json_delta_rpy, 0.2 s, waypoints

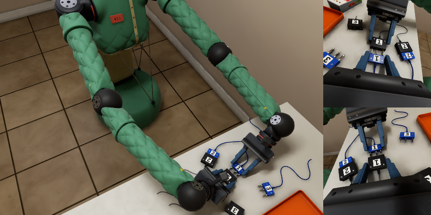R 1094 -101 18, -6 82 -56, 100 8 0, 49. L 1088 -31 21, 6 -81 -59, -100 -7 0, 44. Camera 1292 -493 915, -52 33 -79, 54 84 -1

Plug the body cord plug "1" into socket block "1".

{"right": {"position": {"x": -0.1, "y": 0.1, "z": -0.2}, "rotation": {"roll": -0.1, "pitch": 0.1, "yaw": 0.0}, "grip": 0.36}, "left": {"position": {"x": 1.4, "y": -14.9, "z": 0.5}, "rotation": {"roll": -0.3, "pitch": 0.0, "yaw": 0.1}, "grip": 0.31}}
